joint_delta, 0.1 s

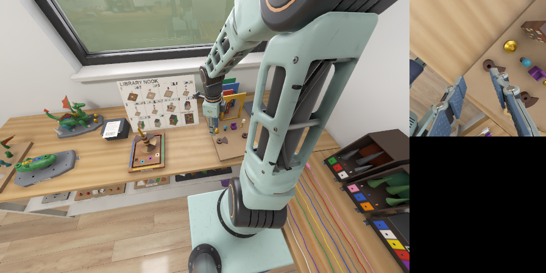R joints 12 15 17 124 -12 45 -48, 396 5 950, -5 -8 -100, 88 -47 0, 44. Torso joints 354. Base. Head -10 55. Camera -9 123 1479, 56 -10 -82, -17 -99 0

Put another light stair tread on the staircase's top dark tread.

R579492472518507472386500 B500500500
